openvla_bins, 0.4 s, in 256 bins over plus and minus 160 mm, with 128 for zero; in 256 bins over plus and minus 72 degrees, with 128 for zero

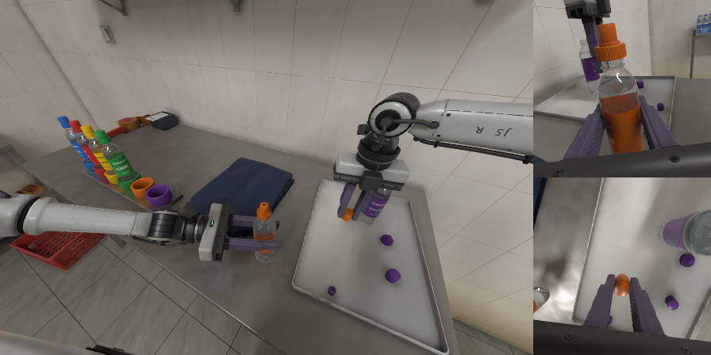R 212 93 463, 0 76 65, 96 17 -20, 23. L 20 142 440, 99 12 12, 1 64 -77, 47. Base. Head 14 40. Camera 502, 0 -76 -64

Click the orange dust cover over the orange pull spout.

63 102 87 128 114 115 31 128 128 128 128 128 128 86 128 128 128 128 128
